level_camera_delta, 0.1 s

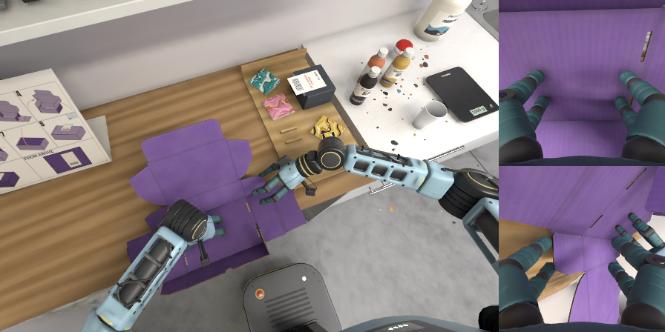R 47 686 220, -72 66 -19, -28 -53 -80, 69, tips 18 -43 131, 19 42 131, -19 43 131, -19 -43 131. L -125 722 90, 0 100 0, -94 0 -33, 87, tips 19 52 131, 19 -51 131, -19 -51 131, -19 52 131. Base. Camera 1638, 1 92 39, 100 -1 0

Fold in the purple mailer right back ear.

R483493479501501499501t500500500i500500500m500500500 L500508498500500500485t501498500i500503502m500499500r500499500 B500500500
